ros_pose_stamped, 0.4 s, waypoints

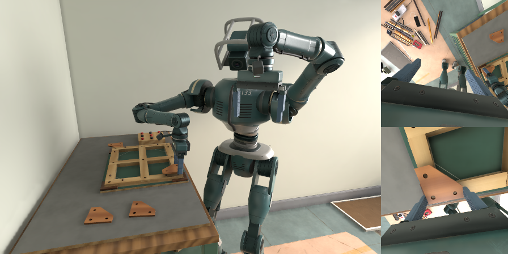R 376 -141 61, 6 -5 -100, -71 -71 -1, 85. L 511 234 366, 0 0 -100, 0 -100 0, 110. Base. Camera 1181 438 529, -81 -52 -28, -53 85 -1
right_pose: {position: {x: 0.3762, y: -0.1410, z: 0.0612}, orientation: {x: 0.923, y: -0.383, z: 0.038, w: 0.013}}
right_gripper: {position: 0.0854}
left_pose: {position: {x: 0.5113, y: 0.2343, z: 0.3664}, orientation: {x: 1.000, y: 0.000, z: 0.001, w: 0.000}}
left_gripper: {position: 0.1100}
base: {forward: 0.0000, left: 0.0000, turn_left: 0.000}

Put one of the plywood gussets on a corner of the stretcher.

right_pose: {position: {x: 0.3771, y: -0.1419, z: 0.0536}, orientation: {x: 0.923, y: -0.383, z: 0.034, w: 0.013}}
right_gripper: {position: 0.0755}
left_pose: {position: {x: 0.5113, y: 0.2342, z: 0.3663}, orientation: {x: 1.000, y: 0.000, z: 0.001, w: 0.000}}
base: {forward: -0.0001, left: -0.0001, turn_left: 0.000}
